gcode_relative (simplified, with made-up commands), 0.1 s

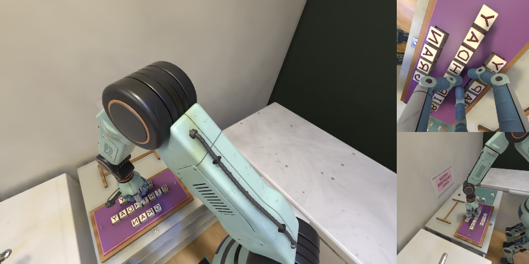R 393 216 870, -11 0 -99, 99 1 -11, 21, tips 0 -10 140, 22 5 145, -22 5 145. Base. Camera 37 165 1544, 56 -39 -73, -57 -82 0

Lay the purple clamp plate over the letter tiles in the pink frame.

G91 G1 X-1.4 Y-0.2 Z-0.1 A0.2 B1.4 C0.0 S22.9
